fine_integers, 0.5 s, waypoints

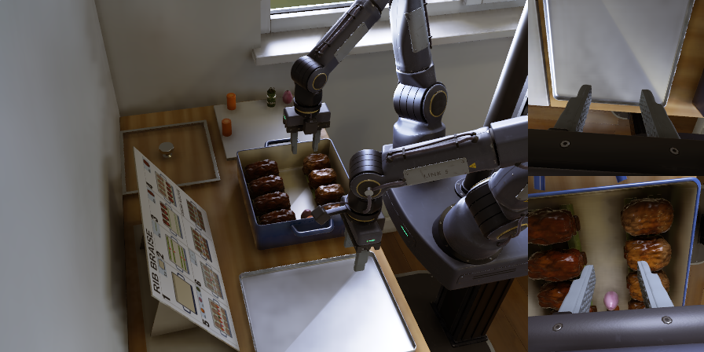R 385 -170 1008, 0 1 -100, -100 1 0, 45. L 392 228 1052, 0 0 -100, -1 -100 0, 53. Base. Camera 729 889 1946, -16 -71 -68, -98 22 0
38468,-17012,100800,-22080,22290,53,4538,39185,22829,105248,-31403,112,5,5253,0,0,0

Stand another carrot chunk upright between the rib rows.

34843,-37348,99891,-22125,22343,19,4538,39164,22816,105259,-31382,112,-3,5253,25,21,1
